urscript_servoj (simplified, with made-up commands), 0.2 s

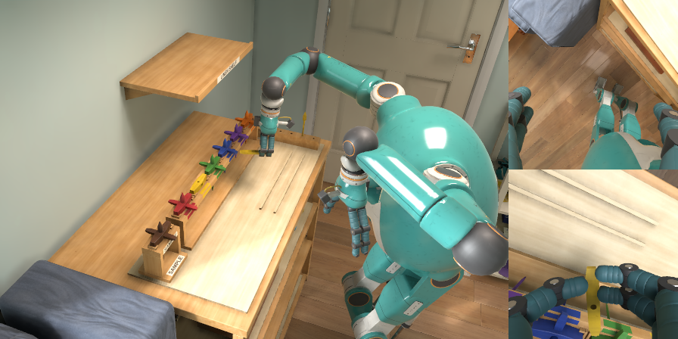R joints 92 73 -62 117 -86 91 152, 445 -212 160, 8 1 -100, -6 100 0, 7, tips 0 -14 130, 12 10 131, -12 11 131. L joints 116 104 -66 131 -56 101 -13, 301 300 292, 0 0 -100, 34 -94 0, 126, tips 0 75 145, 12 -74 147, -12 -74 147. Torso joints 450. Base. Camera 588 1131 1063, -7 -81 -59, -100 5 4
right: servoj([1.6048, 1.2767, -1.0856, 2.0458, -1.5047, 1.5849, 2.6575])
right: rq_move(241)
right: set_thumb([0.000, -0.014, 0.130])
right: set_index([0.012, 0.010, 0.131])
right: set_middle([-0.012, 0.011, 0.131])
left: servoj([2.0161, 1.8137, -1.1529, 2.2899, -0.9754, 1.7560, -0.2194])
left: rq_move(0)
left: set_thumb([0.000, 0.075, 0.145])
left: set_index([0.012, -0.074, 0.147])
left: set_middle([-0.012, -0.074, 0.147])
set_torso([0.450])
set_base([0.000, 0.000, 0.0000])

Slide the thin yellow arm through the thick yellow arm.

right: servoj([1.6700, 1.0851, -1.1338, 1.9190, -1.5157, 1.5954, 2.8816])
right: rq_move(255)
right: set_thumb([0.000, 0.000, 0.122])
right: set_index([0.012, 0.001, 0.125])
right: set_middle([-0.012, 0.000, 0.125])
left: servoj([2.0132, 1.8139, -1.1550, 2.2905, -0.9763, 1.7529, -0.2207])
